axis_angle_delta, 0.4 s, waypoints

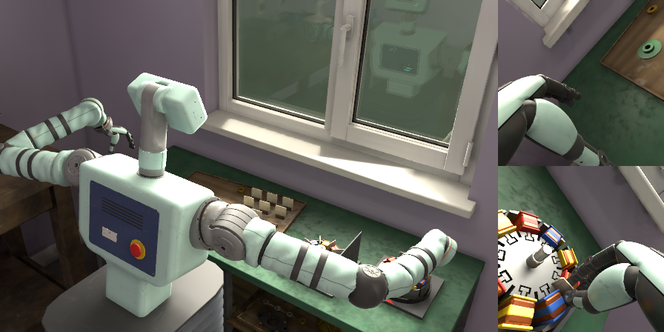R 524 -571 833, 6 -1 -100, 97 22 5, 2, tips 13 32 104, 21 47 106, 5 46 105. L 357 457 970, 0 0 -100, -100 0 0, 81, tips 13 10 103, 18 -89 104, 3 -90 105. Base. Camera -662 -787 1782, 72 50 -49, 58 -82 1

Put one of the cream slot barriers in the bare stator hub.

right position: -0.2 0.0 2.5; gripper: 1.3; thumb: -0.1 -0.6 0.0; index: -0.1 0.4 0.0; middle: 0.0 0.5 0.0
left position: 0.0 0.0 0.0; rotation: -1.00 0.04 0.04 0.1
base: 0.0 0.0 0.0
